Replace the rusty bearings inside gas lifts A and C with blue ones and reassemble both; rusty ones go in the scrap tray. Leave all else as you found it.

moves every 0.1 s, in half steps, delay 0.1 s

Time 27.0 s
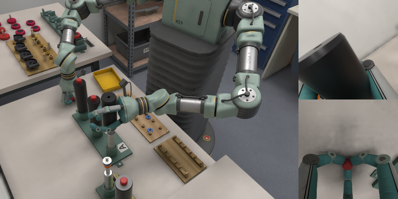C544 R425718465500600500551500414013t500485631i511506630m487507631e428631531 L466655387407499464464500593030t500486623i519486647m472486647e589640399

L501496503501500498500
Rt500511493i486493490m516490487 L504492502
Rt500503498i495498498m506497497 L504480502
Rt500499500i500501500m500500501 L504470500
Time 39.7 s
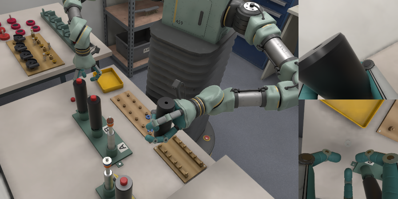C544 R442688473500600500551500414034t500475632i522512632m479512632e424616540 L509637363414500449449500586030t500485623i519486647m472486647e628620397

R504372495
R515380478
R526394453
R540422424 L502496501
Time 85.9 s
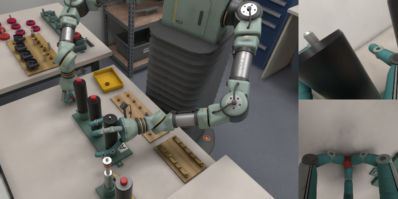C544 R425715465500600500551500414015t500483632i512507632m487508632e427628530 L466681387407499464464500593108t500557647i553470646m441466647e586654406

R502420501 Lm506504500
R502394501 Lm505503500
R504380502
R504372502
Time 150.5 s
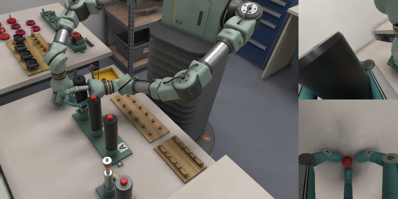C544 R416716462500600500551500414034t500475633i522513633m478512633e429631527 L431676431406499465465501594028t500486623i521482649m478490647e546648425

L502526501
L504516502
hold
L504502500
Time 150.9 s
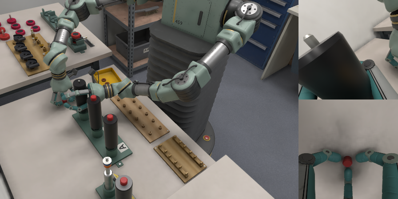C544 R416716462500600500551500414034t500475633i522513633m478512633e429631527 L431681431406499465465502594027t500487623i521482649m479490647e545651427

R503498499
hold
hold
Rt500505500i497498500m504498500 L504502502499500502500t500489491i501507500m501499500
Rt500506500i496497500 Lt500496497i501502500
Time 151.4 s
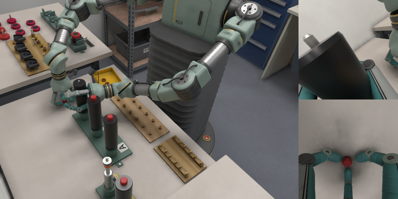C544 R416716462500600500551500414034t500475633i522513633m478512633e429631527 L431681431406500465465501594027t500486623i521482649m479490647e545651427

Ri496497500m504498500 Lt500501500i501500500m499501500
Rt500504500i496497500m504497500 Lt500503501i502500500m498502500
Rt500503500i496498500m504497500 Lt500503501i503500500m496502500
Rt500503500i496498500m504498500 Lt500503499i504499500m495501500
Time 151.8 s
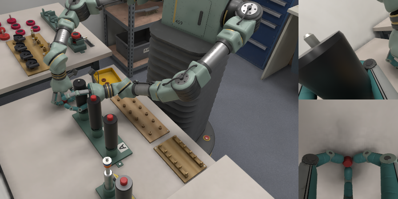C544 R416716462500600500551500414024t500481633i518510633m483510633e429631527 L431681431406500465465501594028t500490625i522480649m479485647e545651428

Rt500504500i496498500m505498500 Lt500525513i510499498m488498499
Rt500499500i496498500m500500499 Lt500545518i518495497m479493499
Rt500503497i495497496m505497496 Lt500556516i526491496m471486497
Rt500510492i486492489m514491489 Lt500543507i526490498m474485498
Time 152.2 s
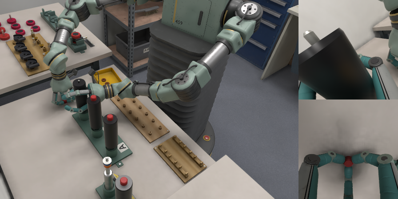C544 R416716462500600500551500414018t500484634i514508633m485509633e429631527 L431681431406500465465501594042t500513637i531478647m468483647e545652428

Rt500514490i484491486m518489486 Lt500524503i518492500m483488500
Rt500513492m517490487 Lt500508501i508497501m495495501
Lt500504501i499500501m502500501
Rm516490488 Li495503500m506503500
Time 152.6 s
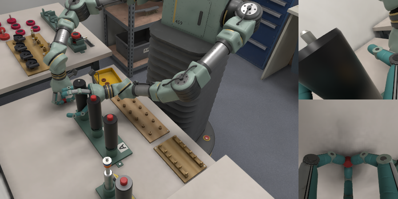C544 R416716462500600500551500414015t500484632i513507631m487508632e429631527 L431681431406499465465502594107t500555646i555468646m444468646e545652428

R502494501 Li494503500m506503500
R502484501 Li496502500
R502470501
R504442502
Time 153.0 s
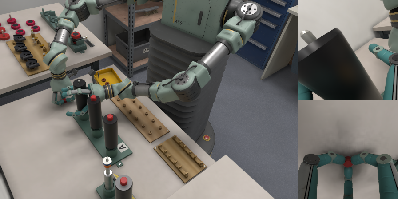C544 R416715462500600500551500414015t500484632i513507631m487508632e429631527 L431681431406499465465502594100t500557647i550471646m450471646e545652428

R502416501
R502392501e488438508
R504378500e489430506
R508372497
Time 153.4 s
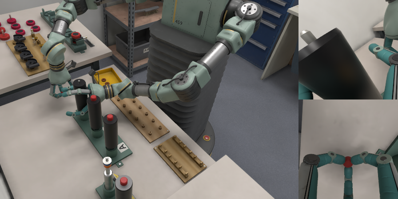C544 R416702462500600500550500414015t500484632i513507631m487508632e427623530 L431681431406499465465502594099t500557647i550471647m450471646e545652428

R514372493
R525376483t500514490i483490486m518488485
R538380471t500512492i485491488m516489488
R553392456
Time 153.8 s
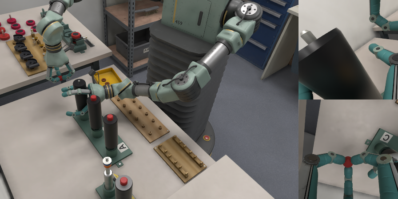C544 R418678461500600500550500414015t500484632i513507631m487508632e425610531 L431681431406499465465502594099t500557647i550471647m450471646e545652428

R565402446
R573412441
R580418438
R584430433
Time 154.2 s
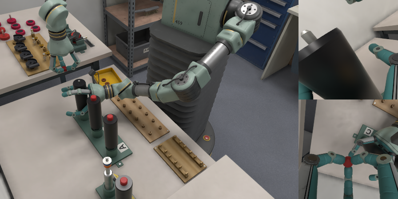C544 R428660451500600500551500414015t500484632i513507631m487508632e428600522 L431681431406499465465502594099t500557647i550471647m450471646e545652428

R583448435
R562486452
R538520471
R516528490
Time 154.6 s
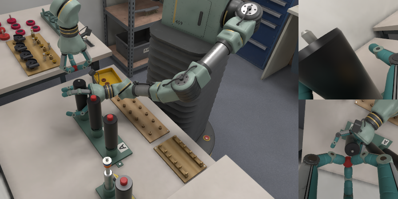C544 R442650439500600500551500414015t500484632i513507631m487508632e434594509 L431681431406499465465501594099t500557647i550471647m450471646e545652428

hold
hold
hold
hold
